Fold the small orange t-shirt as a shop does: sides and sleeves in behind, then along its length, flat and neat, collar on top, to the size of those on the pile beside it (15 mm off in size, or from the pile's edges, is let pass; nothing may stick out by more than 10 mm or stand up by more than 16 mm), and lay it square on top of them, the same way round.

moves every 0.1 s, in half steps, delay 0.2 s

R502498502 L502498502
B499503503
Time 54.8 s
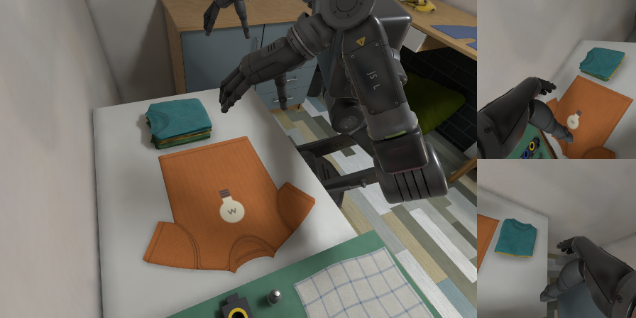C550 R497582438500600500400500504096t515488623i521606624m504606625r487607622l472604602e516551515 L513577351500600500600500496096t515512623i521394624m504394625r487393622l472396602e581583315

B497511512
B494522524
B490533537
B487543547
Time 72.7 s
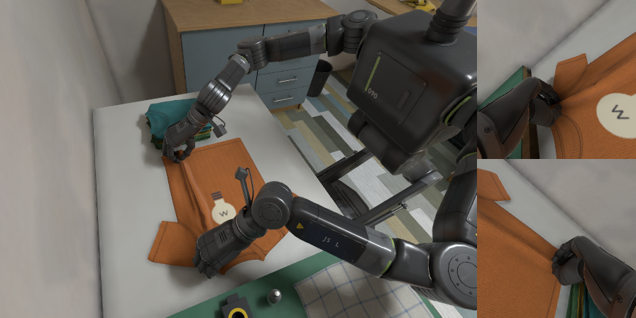C550 R466648370498600499407497462000t516547618i521561624m504563623r488563622l472565609e519604454 L495648299498600499592502538002t517455619i521440623m504437623r488437622l472435609e593602279

Rt499488504i500504501m500502501r500504500l500504500 Lt499510503i500496501m500498501r500496500l500496500
Rt499486503i500506501m500503501r500506500l500506500 Lt499512503i501494501m500497501r500494500l500494500
Rt499487503i501507501m500503501l500505500 Lt500510502i501494501m500497501l500495500
Rt499489502 Lt500509502i500495501
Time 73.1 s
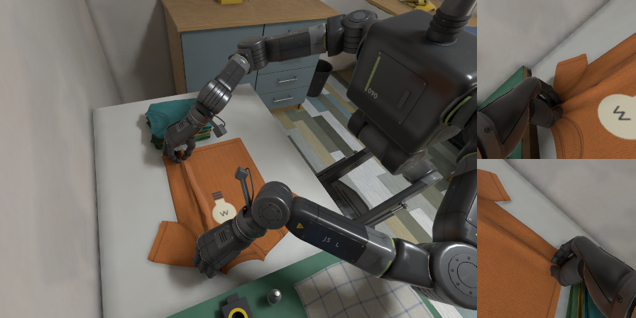C550 R466648370497600499407497462008t516539622i521560624m504563624r487562622l473564609e519604454 L495648299498600499592502538010t515463622i520439624m504437624r488438622l473436609e593602279

Rt500496501i500502500r500499500l500498500 Lt500503501r500502500l500502500
Rt500499501r500497500l500498500 Lt500495500i500502500m500501500r500505500l500506500
Rt500506499i500497499m500499499r500495500l500495500 Lt501488497i500506498m500503499r500505500
Rt501513497i500493499m500497499 Lt501484495i500509498m500504499
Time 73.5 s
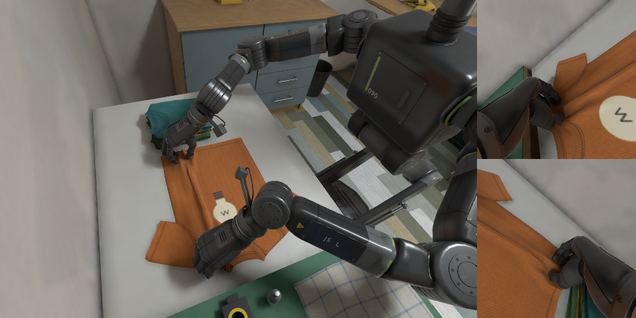C550 R466647370498600499407497462022t515530624i521566625m504566625r487566622l472568609e519604454 L495647299498600499592502538023t515471624i521433625m504434625r488434622l472432609e593602279

Rt502520493i500489497m500495498 Lt501485495i500508498m500504499r500502500
Rt503527488i499485495m500493498 Lt502485494i500509498m500505499
Rt503522489i499487495m500493498r500498500l500498500 Lt502484493i499510497m500505499r500502500l500501500
Rt503519490i499487495m500494498 Lt503480490i499513495m500506498l500502500
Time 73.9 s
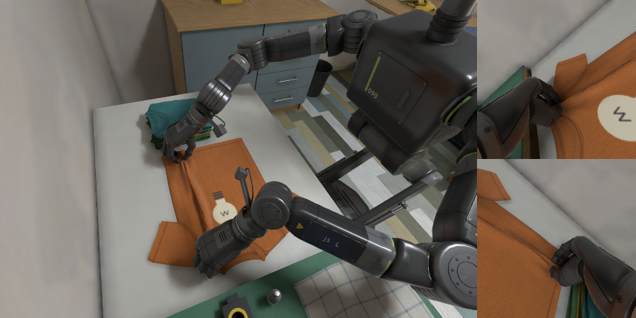C550 R466648370498600499407498462005t516542621i521560624m504563624r487561622l472563609e519604454 L495648299498600499592502538003t516457621i521440624m504438624r488439622l472437609e593602279

Rt503518491i500486495m500495499r500498500l500498500 Lt503479490i499515495m500507498r500502500l500503500
Ri500485495m500495499r500498500l500498500 Lt503478488i499516494r500502500
Rt503519490i499484494m501494498r500498500l500498500 Lt503477488i499517494m501507498r500502500l500502500
Ri499483494r500497500l500497500 Lt503476487i500518493m501508497r500503500l500502500
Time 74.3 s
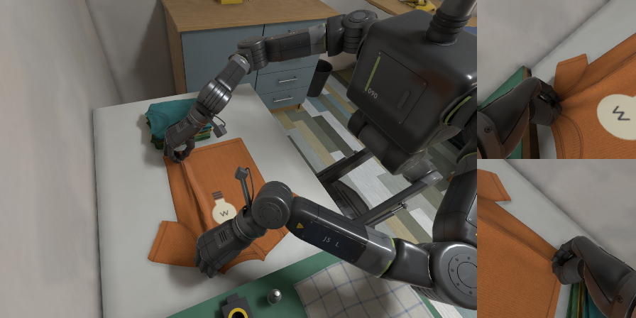C550 R466648370498600499407497462000t516548619i521560624m504558623r487559622l472561609e519604454 L495648299498600499592502538000t516455621i521440624m504441624r488441622l472439609e593602279

Rt503519490m500494498 Li500518493
Ri499482493m500494498r500498500 Lt503475487l500502500
Rt503520489i498482493m500493498l500498500
Ri498481493r500498500 Li499519493m500509497r500501500
Lm500509496
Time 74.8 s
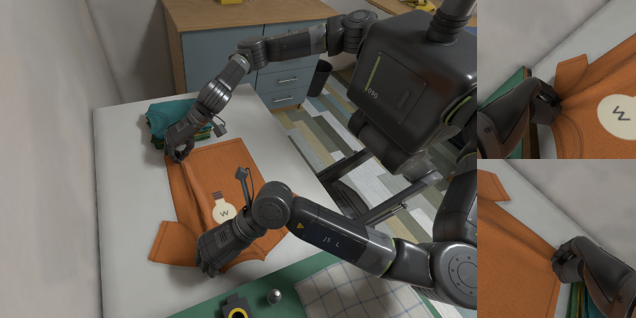C550 R466648370497600499407497462000t516549619i521559625m504556623r487556622l472558609e519604454 L495648299498600499592502538000t516455621i521440625m504441624r488445622l472443609e593602279

Rt504521488m501493497l500499500 Lt503475486l500501500
Ri500480492r500499500 Li499520492m500509496r500501500
Rt504522488
Rm500493497r500499500l501499500
Rm500493497r500499500 Lt504474486m501509496
Rt503522488r500499500l500498500
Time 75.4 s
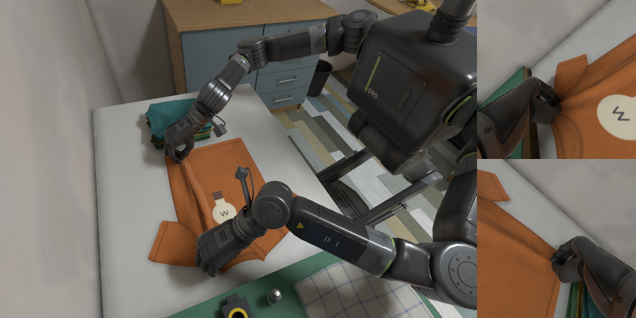C550 R466647370497600499407497462000t517550620i524558625m505555624r487554622l472556609e519604454 L495648299498600499592503538000t516455621i520440625m503442625r488446622l472444609e593602279

Ri495481492m500493497r500499500
R502502500t503522487m500492497r500499500 Lr500501500l500501500
R502500500t503522487 L502498500
R500494502500500500500i497480491r500499500 L502492500500500500500
R500488502i498479491 L502486500498500502500i500521492
